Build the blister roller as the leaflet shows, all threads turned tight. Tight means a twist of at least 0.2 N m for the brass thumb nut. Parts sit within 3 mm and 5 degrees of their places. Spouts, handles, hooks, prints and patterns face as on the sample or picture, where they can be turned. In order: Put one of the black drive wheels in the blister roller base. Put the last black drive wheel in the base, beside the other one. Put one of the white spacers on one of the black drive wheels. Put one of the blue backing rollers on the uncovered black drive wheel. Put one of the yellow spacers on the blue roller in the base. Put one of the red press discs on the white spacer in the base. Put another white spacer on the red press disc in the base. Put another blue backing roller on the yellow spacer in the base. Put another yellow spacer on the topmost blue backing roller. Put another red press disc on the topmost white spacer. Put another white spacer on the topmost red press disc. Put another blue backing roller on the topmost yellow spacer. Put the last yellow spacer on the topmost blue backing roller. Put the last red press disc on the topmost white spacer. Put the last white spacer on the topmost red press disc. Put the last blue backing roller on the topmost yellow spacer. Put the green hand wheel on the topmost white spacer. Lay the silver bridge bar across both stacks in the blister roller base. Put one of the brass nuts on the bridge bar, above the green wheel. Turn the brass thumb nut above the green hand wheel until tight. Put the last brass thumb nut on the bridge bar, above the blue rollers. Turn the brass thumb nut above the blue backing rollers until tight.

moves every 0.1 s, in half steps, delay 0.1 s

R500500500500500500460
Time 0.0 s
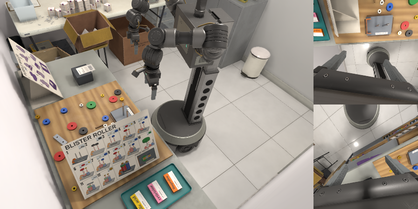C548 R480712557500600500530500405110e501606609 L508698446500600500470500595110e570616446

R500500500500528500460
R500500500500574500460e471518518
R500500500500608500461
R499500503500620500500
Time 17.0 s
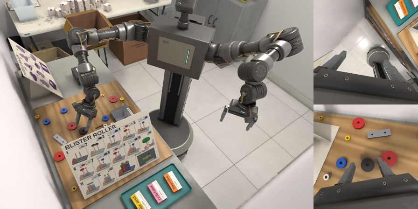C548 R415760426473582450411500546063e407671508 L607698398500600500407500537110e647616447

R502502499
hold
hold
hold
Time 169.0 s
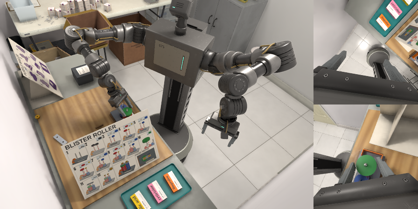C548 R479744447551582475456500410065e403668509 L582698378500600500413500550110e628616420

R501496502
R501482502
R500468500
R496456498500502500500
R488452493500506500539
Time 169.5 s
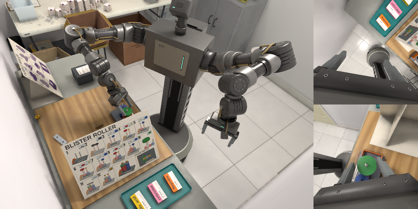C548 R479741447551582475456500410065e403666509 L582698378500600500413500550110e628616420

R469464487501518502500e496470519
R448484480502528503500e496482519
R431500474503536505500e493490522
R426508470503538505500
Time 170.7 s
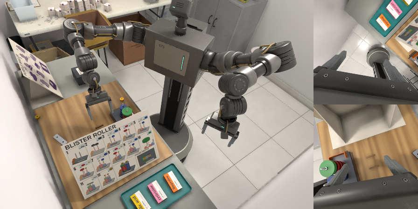C548 R445739433524587457412501453104e401663516 L582698378500600500413500550110e628616420

R425520471507540503500
R425522471507540503500
R422520471506542501500
R423522473506542501500
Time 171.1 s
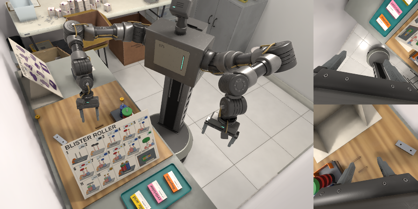C548 R428744426508589456401501483065e402663512 L582698378500600500413500550110e628616420

R423524473506540501500
R426524473506540501500
R425526471506542501500
R425526471507540500500
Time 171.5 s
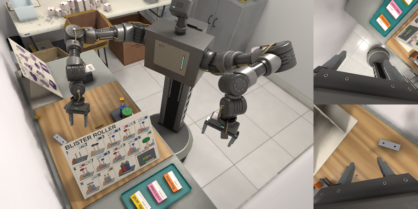C548 R415748421497591459400501508065e405666507 L582698378500600500414500550110e628616420

R425528471506540498500
R426530473506540498500
R427534475504540499500
R431536474504538499539
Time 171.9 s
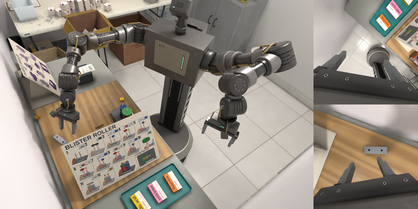C548 R398754415486593466408501539065e410671497 L582698378500600500413500550110e628616420

R448534480504528499500
R468528488503518501500
R487516495500508500500
hold
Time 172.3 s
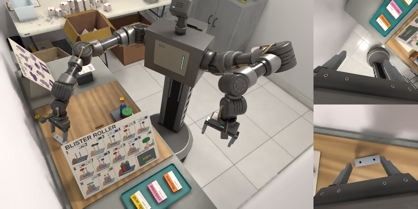C548 R388760411481594472417500556083e418678487 L582698378500600500413500550110e628616420

R500500500
hold
hold
hold
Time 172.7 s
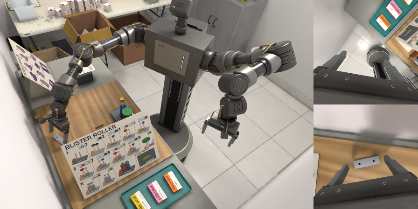C548 R387762410481594472418500558104e418679486 L582698378500600500414500550110e628616420

hold
hold
R498510501
R500522500
R500532500
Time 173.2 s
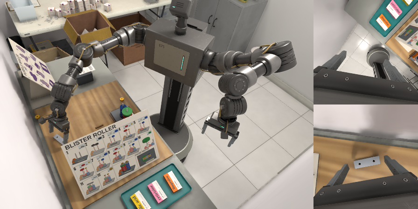C548 R387762410481594472418500558104e418679486 L582698378500600500413500550110e628616420

R500530500
R500524500
R501518502
R500508500
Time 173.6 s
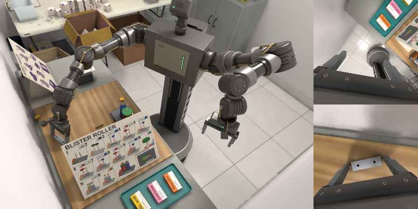C548 R387768410481594472418500558104e419683485 L582698378500600500413500550110e628616420

hold
hold
R500500500501500502460
R500500500500500500460
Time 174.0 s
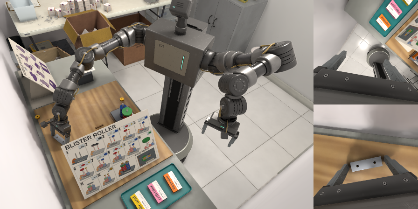C548 R387769410481594472418500558104e419684485 L582698378500600500413500550110e628616420

R500500500500500500460
R500500500500500500460
R500500500500500500490
R500500500500500500490
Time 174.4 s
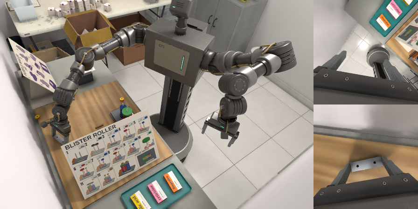C548 R387769410480594472418500558089e420684485 L582698378500600500413500550110e628616420

R501498502500500500490
R501488502
R507474503500502500500
R528460512500504500500
R553452524500506500500
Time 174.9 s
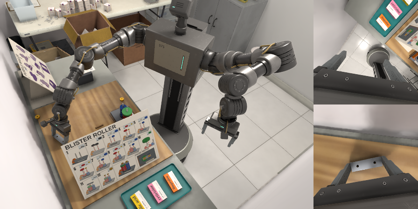C548 R387767410480594472419500558089e419682486 L582698378500600500413500550110e628616420

R574448537500508500500e466450543
R587448542500510500500e474448537
R595452547502512499500
R596456546502512499500
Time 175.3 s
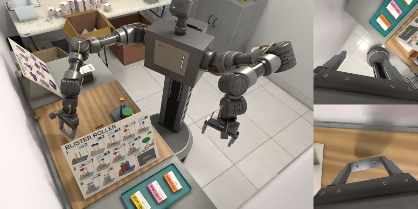C548 R398759416479594473421500562089e412673493 L582698378500600500413500550110e628616420

R598458544502512499500
R596460546502510499500e507458500
R598462544502510499500e521436488
R600464548502512499500e533424480
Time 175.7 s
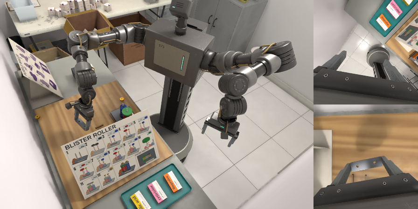C548 R419749426476594475427500568089e411666496 L582698378500600500413500550110e628616420

R600464548502512499500e544418475
R600466548502512499500e553422471
R602468549502512499500e560428467
R602470549502514499500e570428464
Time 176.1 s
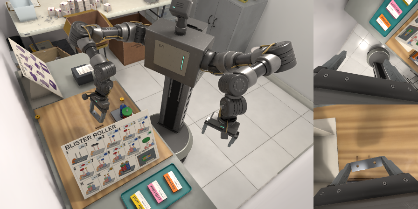C548 R439742435475594476432500574089e419650492 L582698378500600500413500550110e628616420

R602472549502514499500e579430463
R599474549503512501500e581442462
R598480547503512501500e578458461
R593488543502512499500e583460465
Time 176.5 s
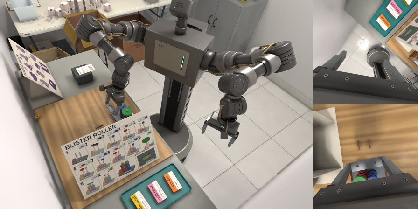C548 R458736445473594479439500579089e433637485 L582698378500600500413500550110e628616420

R569500533e574466474
R542508519502504499500e552480481
R518508509
R505506504500502500500
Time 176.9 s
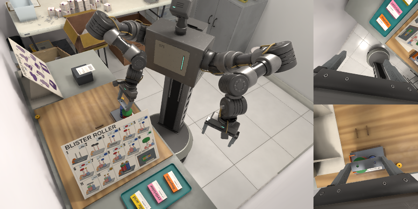C548 R472735452472594481443500582089e448631479 L582698378500600500413500550110e628616420

hold
hold
hold
R501502502
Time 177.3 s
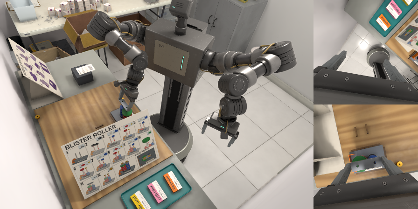C548 R473736453472594481444500583089e449631479 L582698378500600500414500550110e628616420

R500504500500498500500
R500506500
R500508500
R500508500
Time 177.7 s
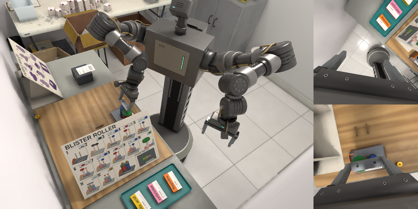C548 R473737453472594481443500582089e449632478 L582698378500600500413500550110e628616420

R500508500
R500512500
R500516500
R500516500
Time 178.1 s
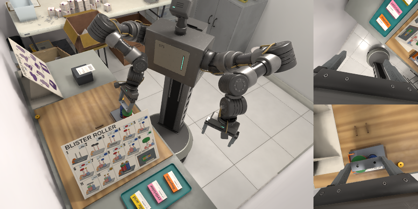C548 R473739453472594481443500582089e449633477 L582698378500600500413500550110e628616420

R500514500
hold
hold
R501500502
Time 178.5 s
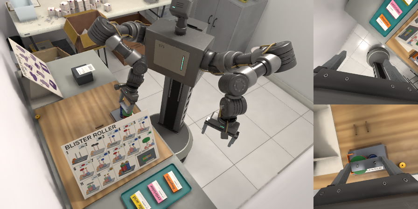C548 R473742453472594481443500582089e449636476 L582698378500600500413500550110e628616420

hold
hold
R500500500500500500510
R500500500500500500508
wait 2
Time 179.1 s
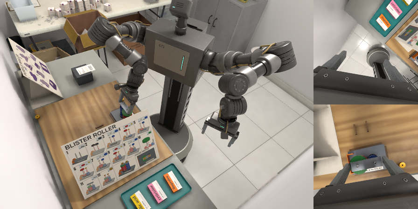C548 R473742453472594481443500582094e449636476 L582698378500600500413500550110e628616420

R500492500
R500478500
R491468501500500500460
R476466500500498500460
